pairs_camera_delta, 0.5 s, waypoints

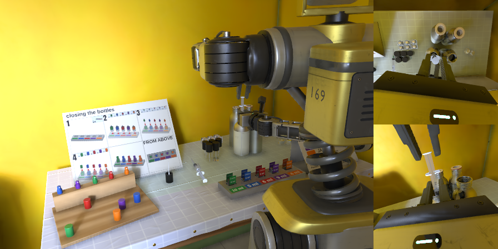R 242 -51 1228, -23 -29 93, 97 -11 20, 15. L 237 -123 1210, -1 78 62, 99 -9 13, 26. Base. Camera 1293, -4 -95 -31

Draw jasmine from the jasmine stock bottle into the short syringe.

R: position x=-3 y=-68 z=-22 grip=-15 | L: position x=-3 y=-67 z=-23 rotation rx=+0.0 ry=+0.1 rz=+0.0 | base forward=+0 left=+0 turn_left=+0.0
